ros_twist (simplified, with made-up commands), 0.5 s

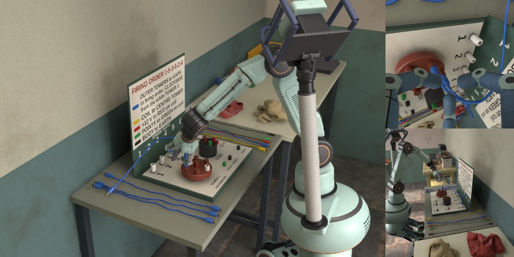R 430 173 169, 43 -35 -83, 73 -40 55, 24, tips 0 -20 133, 17 10 132, -17 10 132. Base. Camera -289 1432 1048, 41 -78 -47, -88 -47 0

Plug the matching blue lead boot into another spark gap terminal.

twist: {linear: {x: 0.147, y: 0.120, z: 0.020}, angular: {x: 0.98, y: -0.08, z: -0.65}}
gripper: {position: 0.024}
thumb: {thumb_x: 0.000, thumb_y: 0.000, thumb_z: 0.000}
index: {index_x: 0.000, index_y: 0.000, index_z: 0.000}
middle: {middle_x: 0.000, middle_y: 0.000, middle_z: 0.000}
cmd_vel: {linear: {x: 0.000, y: 0.000}, angular: {z: 0.000}}
